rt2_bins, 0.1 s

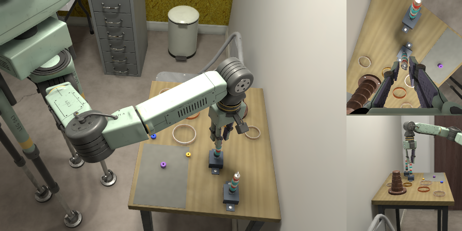R 750 138 140, 0 0 -100, -52 -86 0, 23. Base. Camera 911 -391 875, -34 54 -77, 84 54 1

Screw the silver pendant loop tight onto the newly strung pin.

0 128 128 128 129 128 171 206 128 128 128
